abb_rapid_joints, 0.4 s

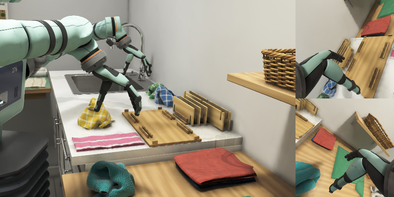R joints 107 76 -75 126 -131 95 -131, 463 -167 203, 0 0 -100, 100 0 0, 81, tips 13 -10 103, 18 89 104, 3 90 105. L joints 53 94 -22 121 109 -92 74, 461 331 196, 0 0 -100, -100 0 0, 81, tips 13 10 103, 18 -89 104, 3 -90 105. Torso joints 240. Base. Camera 579 -913 443, -5 96 -27, 100 7 3
T_ROB_R: MoveAbsJ [107.5,75.8,-75.5,125.9,-130.8,94.9,-131.5], vmax, fine, tool0;
T_ROB_R: g_MoveTo 80.6;
T_ROB_R: Set_thumb [12.6,-10.3,103.3];
T_ROB_R: Set_index [17.8,89.0,104.3];
T_ROB_R: Set_middle [3.4,89.6,105.3];
T_ROB_L: MoveAbsJ [52.7,94.3,-22.4,121.3,108.6,-92.0,73.6], vmax, fine, tool0;
T_ROB_L: g_MoveTo 80.6;
T_ROB_L: Set_thumb [12.7,10.3,103.3];
T_ROB_L: Set_index [17.8,-89.0,104.3];
T_ROB_L: Set_middle [3.4,-89.5,105.3];
Set_torso [240.1];
Set_base [0.0,0.0,0.0];

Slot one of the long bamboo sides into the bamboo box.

Set_base [0.0,0.0,-3.0];
